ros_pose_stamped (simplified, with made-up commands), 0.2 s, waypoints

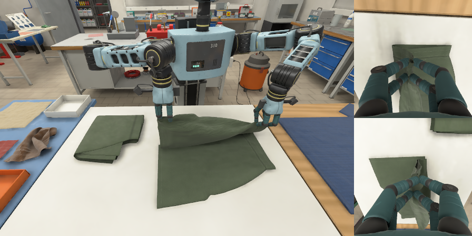R 430 -270 215, -1 0 -100, -98 20 1, 0, tips 18 6 127, 19 18 129, -19 8 132, -19 -7 132. L 472 134 129, -4 1 -100, 98 -20 -4, 1, tips 18 5 127, 19 -12 128, -19 -16 129, -19 0 127. Base. Camera 877 -332 571, -76 18 -62, 24 97 -1
right_pose: {position: {x: 0.4296, y: -0.2699, z: 0.2152}, orientation: {x: 0.633, y: -0.774, z: -0.003, w: 0.001}}
right_gripper: {position: 0.0000}
right_thumb: {thumb_x: 0.0181, thumb_y: 0.0058, thumb_z: 0.1267}
right_index: {index_x: 0.0186, index_y: 0.0177, index_z: 0.1286}
right_middle: {middle_x: -0.0186, middle_y: 0.0081, middle_z: 0.1321}
right_ring: {ring_x: -0.0186, ring_y: -0.0070, ring_z: 0.1319}
left_pose: {position: {x: 0.4718, y: 0.1337, z: 0.1294}, orientation: {x: -0.773, y: -0.634, z: 0.013, w: 0.018}}
left_gripper: {position: 0.0011}
left_thumb: {thumb_x: 0.0183, thumb_y: 0.0049, thumb_z: 0.1271}
left_index: {index_x: 0.0186, index_y: -0.0123, index_z: 0.1277}
left_middle: {middle_x: -0.0186, middle_y: -0.0162, middle_z: 0.1289}
left_ring: {ring_x: -0.0186, ring_y: -0.0004, ring_z: 0.1267}
base: {forward: 0.0000, left: 0.0000, turn_left: 0.000}

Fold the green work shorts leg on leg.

right_pose: {position: {x: 0.4626, y: -0.2760, z: 0.1915}, orientation: {x: 0.636, y: -0.771, z: -0.004, w: 0.001}}
right_thumb: {thumb_x: 0.0183, thumb_y: 0.0281, thumb_z: 0.1081}
right_index: {index_x: 0.0186, index_y: -0.0196, index_z: 0.1040}
right_middle: {middle_x: -0.0186, middle_y: -0.0378, middle_z: 0.0901}
right_ring: {ring_x: -0.0186, ring_y: 0.0387, ring_z: 0.0900}
left_pose: {position: {x: 0.4899, y: 0.1307, z: 0.1170}, orientation: {x: -0.770, y: -0.637, z: 0.018, w: 0.027}}
left_gripper: {position: 0.0000}
left_thumb: {thumb_x: 0.0183, thumb_y: -0.0179, thumb_z: 0.1121}
left_index: {index_x: 0.0186, index_y: 0.0236, index_z: 0.1013}
left_middle: {middle_x: -0.0186, middle_y: 0.0234, middle_z: 0.1011}
left_ring: {ring_x: -0.0186, ring_y: -0.0340, ring_z: 0.0958}
base: {forward: 0.0000, left: 0.0001, turn_left: 0.000}
